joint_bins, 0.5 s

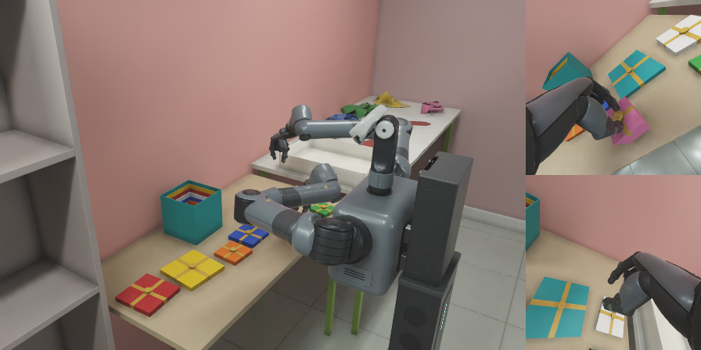R joints 64 98 -54 119 72 -73 64, 580 -364 992, 0 0 -100, 94 -35 0, 15, tips 17 24 123, 25 68 124, 6 44 74, -13 40 66. L joints 89 9 -82 105 50 -97 113, 412 -216 851, 0 0 -100, -100 2 0, 9, tips 17 -28 123, 25 -63 125, 6 -44 69, -13 -41 62. Torso joints 519. Base. Camera -288 1114 1698, 49 -77 -42, -84 -54 1

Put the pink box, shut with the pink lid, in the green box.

112 171 128 133 142 145 130 42 128 128 128 128 128 128 128 128 128 128 128 128 148 164 143 124 153 144 93 0 128 128 128 128 128 128 128 128 128 128 128 128 127 128 128 128
